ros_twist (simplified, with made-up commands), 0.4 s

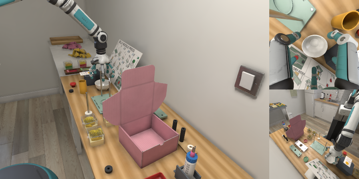R 698 -75 110, 0 0 -100, 50 87 0, 124, tips 0 -70 147, 67 -22 146, 41 56 147, -41 56 147, -67 -22 146. Base. Camera 46 -1046 606, 62 63 -46, 72 -69 3

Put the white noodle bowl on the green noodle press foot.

twist: {linear: {x: 0.005, y: 0.006, z: -0.029}, angular: {x: -0.02, y: -0.01, z: 0.09}}
gripper: {position: 0.124}
thumb: {thumb_x: 0.000, thumb_y: 0.000, thumb_z: 0.000}
index: {index_x: 0.000, index_y: 0.000, index_z: 0.000}
middle: {middle_x: 0.000, middle_y: 0.000, middle_z: 0.000}
ring: {ring_x: 0.000, ring_y: 0.000, ring_z: 0.000}
little: {little_x: 0.000, little_y: 0.000, little_z: 0.000}
cmd_vel: {linear: {x: 0.000, y: 0.000}, angular: {z: 0.000}}
